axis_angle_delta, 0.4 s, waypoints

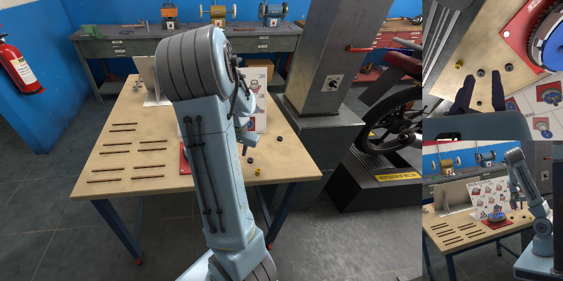R 345 -269 103, 0 0 -100, 93 37 0, 32. Head -40 42. Camera 4 131 610, 57 -48 -67, -64 -76 0

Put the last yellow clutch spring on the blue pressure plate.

position: -7.7 -5.1 -3.1; rotation: -0.57 0.71 -0.41 0.2
head: 0.2 0.0
